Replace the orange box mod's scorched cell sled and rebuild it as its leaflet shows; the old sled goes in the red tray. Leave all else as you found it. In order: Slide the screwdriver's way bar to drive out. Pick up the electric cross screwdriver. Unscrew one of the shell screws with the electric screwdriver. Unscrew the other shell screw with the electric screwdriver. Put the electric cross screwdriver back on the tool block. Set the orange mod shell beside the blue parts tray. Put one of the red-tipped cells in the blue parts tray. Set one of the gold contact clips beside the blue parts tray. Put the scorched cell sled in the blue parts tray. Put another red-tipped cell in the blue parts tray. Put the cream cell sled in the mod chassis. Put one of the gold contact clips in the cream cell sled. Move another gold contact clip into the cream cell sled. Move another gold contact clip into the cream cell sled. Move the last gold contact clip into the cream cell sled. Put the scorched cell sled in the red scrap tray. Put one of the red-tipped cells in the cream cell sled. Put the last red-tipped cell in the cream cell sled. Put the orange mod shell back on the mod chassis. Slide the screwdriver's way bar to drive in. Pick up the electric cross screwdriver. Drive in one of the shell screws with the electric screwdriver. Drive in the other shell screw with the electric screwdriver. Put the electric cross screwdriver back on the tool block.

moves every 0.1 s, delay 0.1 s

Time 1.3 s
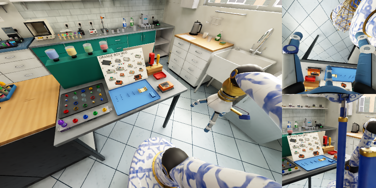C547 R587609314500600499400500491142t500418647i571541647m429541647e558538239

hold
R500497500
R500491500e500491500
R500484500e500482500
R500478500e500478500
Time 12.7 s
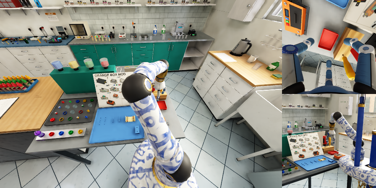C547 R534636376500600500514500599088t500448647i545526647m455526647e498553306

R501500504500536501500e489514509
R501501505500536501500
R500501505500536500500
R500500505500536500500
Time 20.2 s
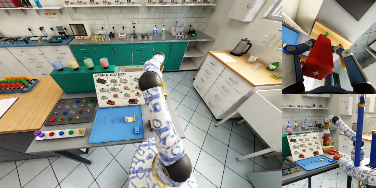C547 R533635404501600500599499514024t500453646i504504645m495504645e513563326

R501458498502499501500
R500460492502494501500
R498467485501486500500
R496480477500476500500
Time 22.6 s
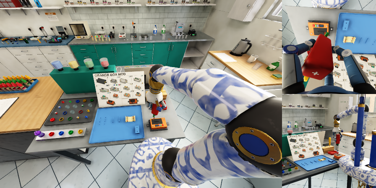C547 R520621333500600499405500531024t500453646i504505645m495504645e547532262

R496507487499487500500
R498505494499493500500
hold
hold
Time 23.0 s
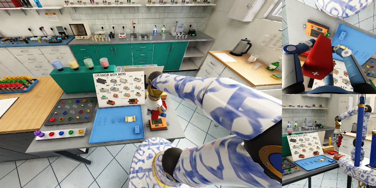C547 R518624326500600498400500507024t500453646i504505645m495504645e552533259

hold
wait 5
R500500500
hold
hold
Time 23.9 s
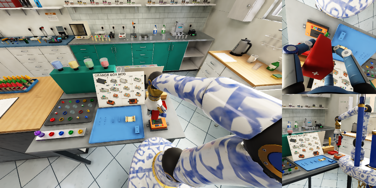C547 R518625326499600498400500507024t500453646i504505645m495504645e551533259

hold
R501503499501498500500
R502507498502496500500
R503508498502496500500
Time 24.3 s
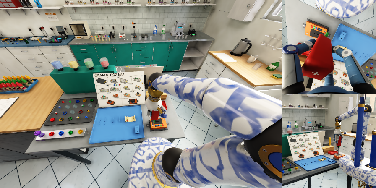C547 R519626326499600499400499504024t500453646i504505645m495504645e552533259

R502505499501497500500
R501502499501498500500
hold
hold
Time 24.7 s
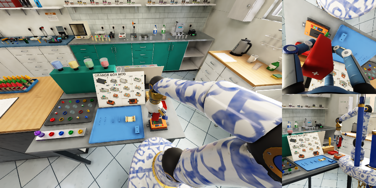C547 R519628326499600501400499501024t500453646i504505645m495504645e553533258

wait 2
R499502500
R499505499499500500500
R500506500
R500505500
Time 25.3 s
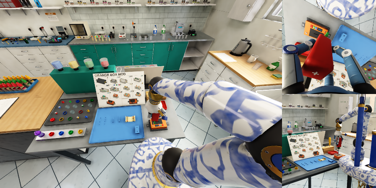C547 R519630326499600500400499501024t500453646i504505645m495504644e552533259

hold
hold
hold
hold
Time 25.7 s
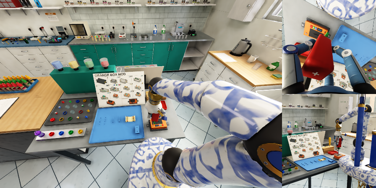C547 R519630326499600500400499501024t500453646i504505645m495504644e551533259

hold
R500504500
hold
hold
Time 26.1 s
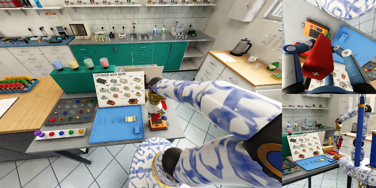C547 R519630326499600500400499501024t500453646i504505645m495504644e551533260

hold
hold
hold
hold
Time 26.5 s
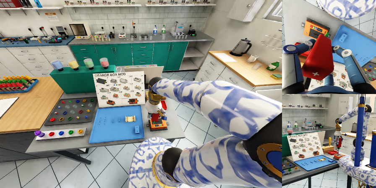C547 R519630326499600500400499501024t500453646i504505645m495504644e551533260

hold
R501504500
hold
R500503500
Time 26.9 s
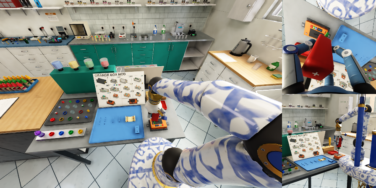C547 R519629326500600500400500501024t500453646i504505645m495504644e551533259

hold
hold
hold
hold
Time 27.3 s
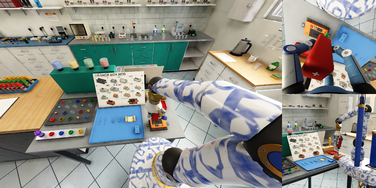C547 R519629326499600500400499501024t500453646i504505645m495504644e551533259

hold
hold
hold
R501503500
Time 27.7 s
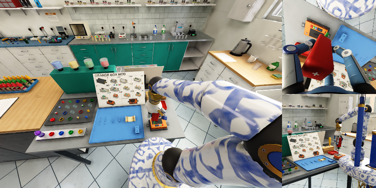C547 R519629326500600500400500501024t500453646i504505645m495504644e551533259

hold
hold
R500503499
hold
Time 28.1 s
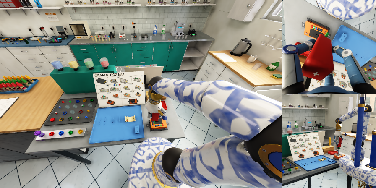C547 R519629326499600500400499501024t500453646i504505645m495504644e552533259

hold
hold
hold
R500502500
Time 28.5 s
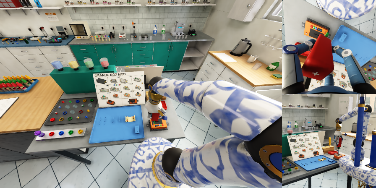C547 R519629326499600500400499501024t500453646i504505645m495504644e552533259

hold
R500503500
hold
hold
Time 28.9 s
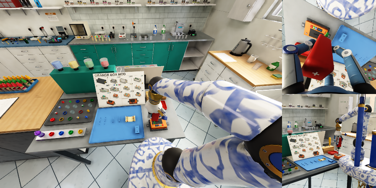C547 R519629326499600500400499501024t500453646i504505645m495504644e552533259

R502494501500502500500
R505487503500505500500
R512486509500514501500
R519491514500523501500
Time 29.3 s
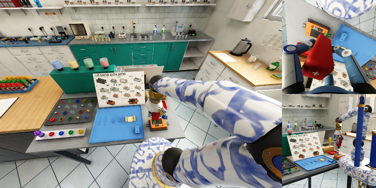C547 R521626327499600500400499507024t500453646i504505645m495504645e552533258

R523495519500529500500
R526497522500533500500
R528497522500534500500
R528497522500534499500
